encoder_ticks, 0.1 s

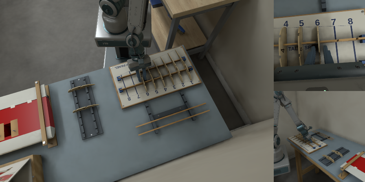R joints -67 22 -46 144 -49 -16 -122, 437 164 35, 48 17 -86, 34 -94 0, 20. Torso joints 488. Base. Camera 838 153 853, -37 -2 -93, -2 100 -1
1285,2302,1519,3683,1496,1863,664,20,488,0,0,2048

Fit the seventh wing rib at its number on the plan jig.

1296,2259,1534,3681,1464,1905,679,20,488,0,0,2048
